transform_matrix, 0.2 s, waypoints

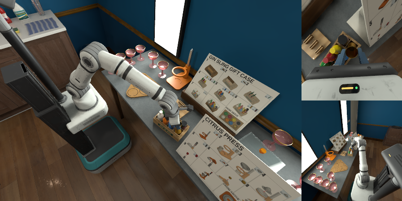R 375 -598 149, 26 -23 -94, -66 -75 0, 37. Base. Camera 9 -796 857, 40 47 -79, 77 -64 0
matrix: 0.704 -0.661 0.259 0.375 -0.619 -0.750 -0.233 -0.598 0.348 0.003 -0.937 0.149; gripper: 0.037
base: 0.000 0.000 0.000

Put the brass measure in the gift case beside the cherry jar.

matrix: 0.722 -0.661 0.202 0.381 -0.635 -0.750 -0.184 -0.603 0.273 0.004 -0.962 0.142; gripper: 0.000
base: 0.000 0.000 0.001
